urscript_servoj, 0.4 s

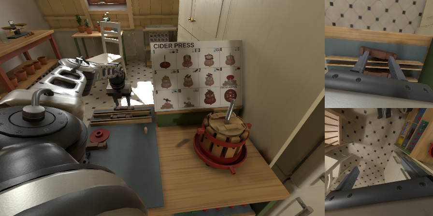R joints -16 133 37 102 -46 94 -146, 369 -283 429, 0 0 -100, 0 100 0, 110. L joints 66 73 -95 32 -71 60 6, 351 730 61, 11 12 -99, 77 -64 0, 52. Torso joints 430. Base. Head 52 37. Camera 94 68 538, 50 63 -60, 78 -62 0
servoj([-0.2741, 2.3255, 0.6485, 1.7807, -0.8094, 1.6363, -2.5501]) # right
rq_move(0) # right
servoj([1.1547, 1.2744, -1.6531, 0.5624, -1.2320, 1.0534, 0.1089]) # left
rq_move(135) # left
set_torso([0.430])
set_base([0.000, 0.000, 0.0000])
set_head([0.9005, 0.6400])

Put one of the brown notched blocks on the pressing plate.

servoj([1.0906, 1.2187, -1.6376, 0.4749, -1.1772, 1.0284, 0.0608]) # left
set_base([0.000, 0.000, -0.0002])
